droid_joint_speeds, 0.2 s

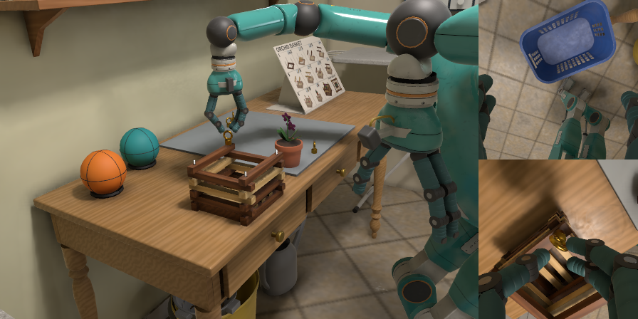R joints 121 43 -85 69 102 -88 -153, 601 -81 172, 0 -1 -100, -90 -43 0, 16, tips 0 -17 145, 12 16 146, -12 16 147. L joints 121 128 -86 131 -71 92 -27, 310 424 219, 0 0 -100, 56 -83 0, 126, tips 0 75 145, 12 -74 147, -12 -74 147. Torso joints 398. Base. Camera 477 954 514, 9 -92 -39, -100 -7 -5

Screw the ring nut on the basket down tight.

[-0.12, -0.02, -0.02, 0.06, -0.09, 0.13, 0.65, 0.93, 0.000, 0.010, 0.000, 0.000, -0.008, 0.000, 0.000, -0.011, 0.000, 0.00, 0.00, 0.00, 0.00, 0.00, 0.00, 0.00, 0.00, 0.000, 0.000, 0.000, 0.000, 0.000, 0.000, 0.000, 0.000, 0.000, 0.000, 0.000, 0.000, 0.00]
